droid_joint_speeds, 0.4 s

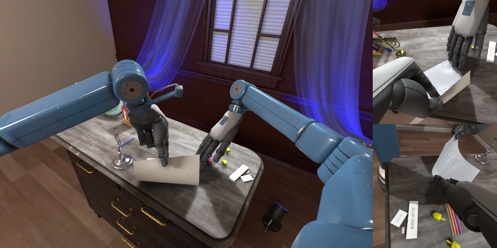R joints 55 55 -52 73 94 -104 -75, 653 -524 30, -28 -28 -92, -12 96 -25, 42, tips 79 148 106, 38 204 137, 6 218 145, -25 206 138, -57 175 121. L joints 68 2 -69 96 58 -97 75, 583 -241 140, -43 -10 -90, -89 22 40, 0, tips 23 -57 177, 23 -75 179, 9 -64 89, -14 -61 80, -31 -59 72. Torso joints 397. Camera 129 -208 567, 82 -19 -54, -20 -98 3

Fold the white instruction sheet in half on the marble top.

[0.00, 0.00, 0.00, 0.00, 0.00, 0.00, 0.00, 0.70, 0.000, 0.000, 0.000, 0.000, 0.000, 0.000, 0.000, 0.005, -0.006, 0.000, 0.000, 0.000, 0.000, 0.000, 0.000, 0.26, -0.22, -0.21, -1.02, 0.66, 0.20, -0.49, 1.00, 0.000, 0.000, 0.000, 0.000, 0.000, 0.000, 0.000, 0.000, 0.000, 0.000, 0.000, 0.000, 0.000, 0.000, 0.000, 0.003]
